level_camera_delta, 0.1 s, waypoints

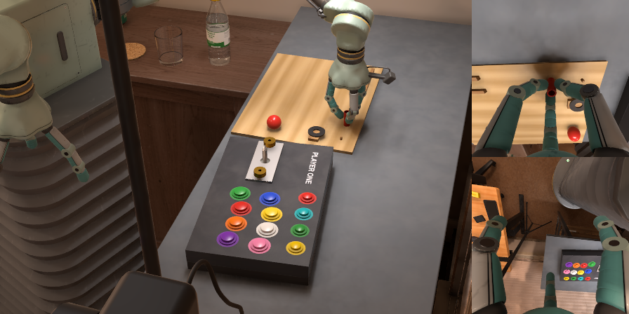R -365 748 944, 0 100 0, 67 0 74, 142, tips 0 -82 147, 71 41 147, -71 41 147. L 215 983 1409, 0 100 0, 15 0 -99, 12, tips 0 16 147, 11 -6 147, -12 -7 147. Base. Camera 1022, -3 61 79, 100 5 0

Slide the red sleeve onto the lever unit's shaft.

R500500500 L500495500501500500488t500494498i495503497m505502497 B500500500
